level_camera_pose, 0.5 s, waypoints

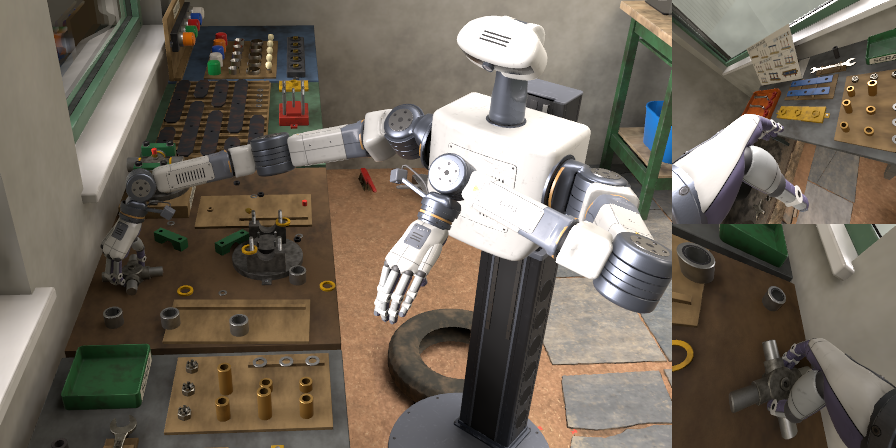R -492 1060 1491, 4 98 18, -56 17 -81, 52, tips 15 14 125, 23 79 125, 8 81 125, -10 40 58, -22 40 53. L 120 783 1037, 0 100 0, 67 0 75, 96, tips 15 12 123, 21 -106 124, 4 -106 125, -13 -107 122, -28 -104 102. Base. Camera 1085, 0 52 85, 100 -1 0
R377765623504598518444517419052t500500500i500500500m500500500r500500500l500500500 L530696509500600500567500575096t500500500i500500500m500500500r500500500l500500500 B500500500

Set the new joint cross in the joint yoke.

R379749623502599516451515414037t504543486i499477495m498478493r500501499l500501499
